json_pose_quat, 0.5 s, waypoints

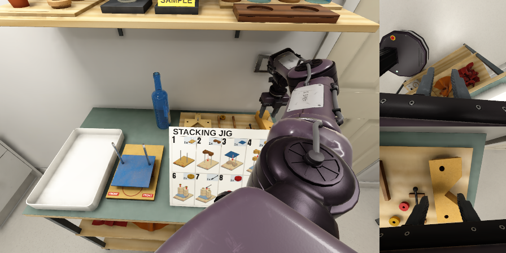R 234 -787 939, 0 0 -100, -71 -70 0, 52. L 410 248 1032, 0 0 -100, 100 0 0, 30. Base. Head -49 46. Camera 108 -64 1512, 45 -52 -72, -75 -66 0
{"right": {"position": [0.234, -0.787, 0.939], "rotation": [0.002, -0.922, 0.387, 0.001], "gripper": 0.052}, "left": {"position": [0.410, 0.248, 1.032], "rotation": [0.002, 0.707, 0.707, -0.001], "gripper": 0.030}, "base": [0.000, 0.000, 0.000], "head": [-0.855, 0.802]}

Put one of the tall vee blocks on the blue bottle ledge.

{"right": {"position": [0.236, -0.784, 0.898], "rotation": [-0.004, -0.922, 0.386, 0.000]}, "left": {"position": [0.409, 0.249, 1.032], "rotation": [0.003, 0.707, 0.707, -0.001]}}
